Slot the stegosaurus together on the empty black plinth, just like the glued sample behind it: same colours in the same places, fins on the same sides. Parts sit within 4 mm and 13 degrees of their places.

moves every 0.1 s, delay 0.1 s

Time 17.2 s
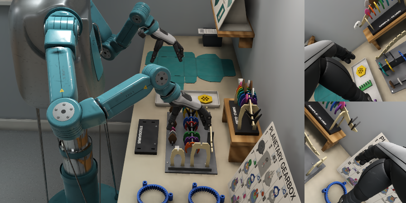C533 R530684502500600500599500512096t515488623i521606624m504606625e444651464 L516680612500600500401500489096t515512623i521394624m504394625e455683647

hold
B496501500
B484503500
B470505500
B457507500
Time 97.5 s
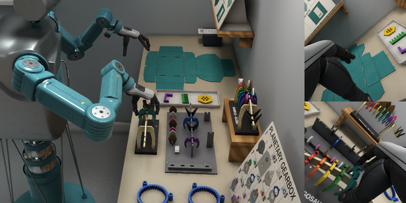C533 R496715566509600500599491495042t515508624i515586625m506545563e461676495 L482704681520598502403520489096t515512623i521394624m504394625e402711702

hold
R499501501
R499503501500501500500
R499505501
R500506500
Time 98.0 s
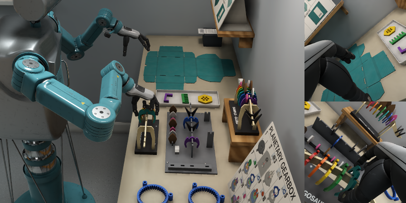C533 R496716567509600499599491494042t515508624i515586625m506545563e461676495 L482704681520598502403520489096t515512623i521394624m504394625e402711702

R500506500
R500506500
R500506500
R500506500
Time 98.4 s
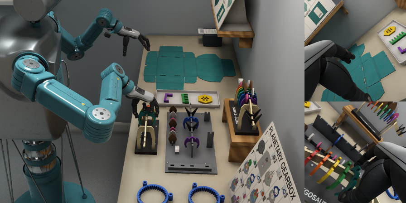C533 R496719567509600500599491494042t515508624i515586625m506545563e460678495 L482704681520598502403520489096t515512623i521394624m504394625e402711702

hold
Rt502513500i500487500
hold
hold
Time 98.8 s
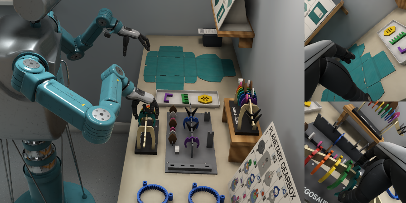C533 R496719567509600500599491494042t516508625i515586626m506545563e460678495 L482704681520598502403520489096t515512623i521394624m504394625e402711702

hold
hold
hold
hold
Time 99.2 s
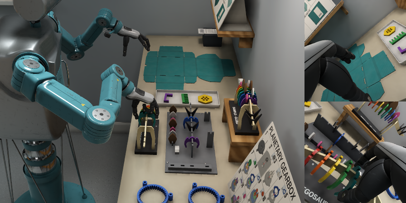C533 R496719567509600500599491494042t517508625i514586626m506545563e460678495 L482704681520598502403520489096t515512623i521394624m504394625e402711702

hold
hold
Rt499513499
hold
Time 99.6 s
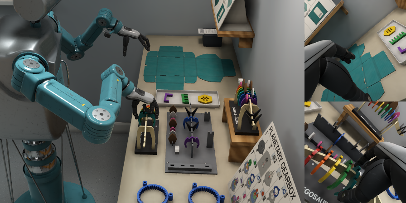C533 R496719567509600500599491494042t516508625i514586626m506545563e460678495 L482704681520598502403520489096t515512623i521394624m504394625e402711702

hold
hold
hold
hold
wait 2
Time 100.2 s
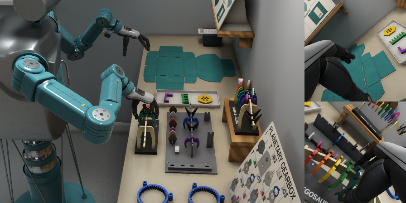C533 R496719567509600500599491494042t516508625i514586626m506545563e460678495 L482704681520598502403520489096t515512623i521394624m504394625e402711702

hold
hold
hold
hold
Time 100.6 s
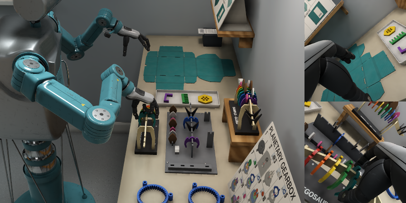C533 R496719567509600500599491494042t516508625i514586626m506545563e460678495 L482704681520598502403520489096t515512623i521394624m504394625e402711702

hold
hold
hold
hold
hold
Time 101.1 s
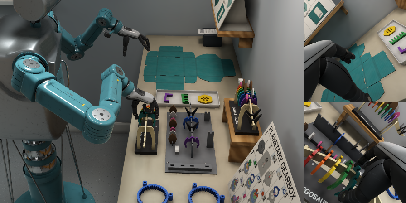C533 R496719567509600500599491494042t516508625i514586626m506545563e460678495 L482704681520598502403520489096t515512623i521394624m504394625e402711702

hold
hold
hold
hold
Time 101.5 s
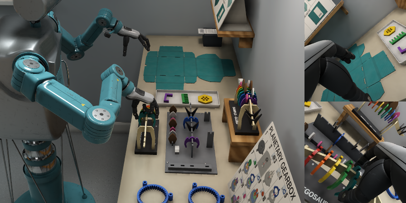C533 R496719567509600500599491494042t516508625i514586626m506545563e460678495 L482704681520598502403520489096t515512623i521394624m504394625e402711702

hold
hold
hold
hold
hold
